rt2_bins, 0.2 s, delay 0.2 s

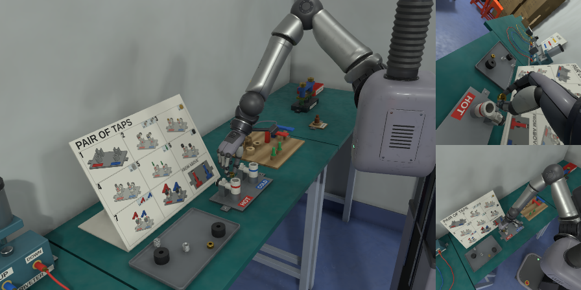R 435 -46 105, 2 2 -100, 49 87 3, 6, tips 12 26 105, 13 52 105, 6 37 56, -8 35 50. Base. Camera 228 861 639, 23 -87 -43, -97 -25 -3

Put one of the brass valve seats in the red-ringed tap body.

0 128 127 125 128 128 128 255 128 128 128 128 128 128 128 128 128 128 128 128 128 128 128
